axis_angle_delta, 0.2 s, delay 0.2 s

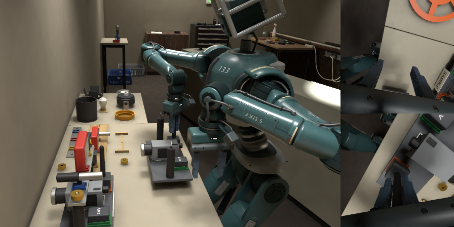R 256 -81 135, 0 1 -100, 69 72 1, 22. L 249 359 203, 0 1 -100, 100 2 0, 57. Base. Camera 480 1034 628, -17 -92 -35, -99 17 4

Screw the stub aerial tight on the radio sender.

right position: 0.0 0.0 0.0; rotation: 0.00 -0.01 1.00 52.6
left position: 0.0 0.0 0.0
base: 0.0 0.0 0.0
